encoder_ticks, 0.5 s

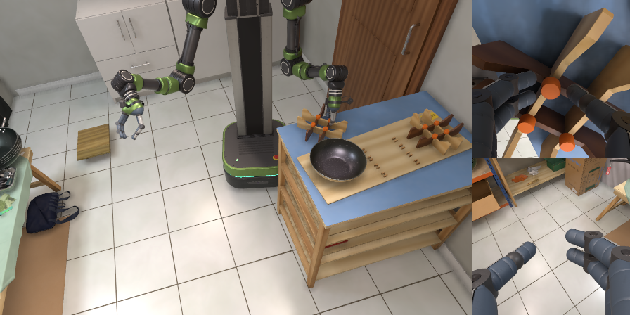R joints 42 26 102 60 -94 65, 645 -526 267, 79 -20 -57, -25 -97 0, 32, tips 0 -25 146, 12 24 147, -12 24 147. L joints 30 -6 125 21 -87 148, 412 372 59, -5 0 -100, 99 -11 -5, 32, tips 0 25 146, 12 -24 147, -12 -24 147. Torso joints 572. Base. Camera 1598 -10 1206, -65 -6 -76, 1 100 -8
2522,2347,3207,2726,982,2790,32,0,-25,146,12,24,147,-12,24,147,2392,1975,3466,2289,1054,3735,32,0,25,146,12,-24,147,-12,-24,147,572,0,0,2048

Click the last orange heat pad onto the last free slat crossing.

2522,2347,3207,2726,982,2790,32,0,-25,146,12,24,147,-12,24,147,2393,1985,3496,2307,1053,3745,32,0,26,146,12,-24,147,-12,-25,146,572,0,0,2048
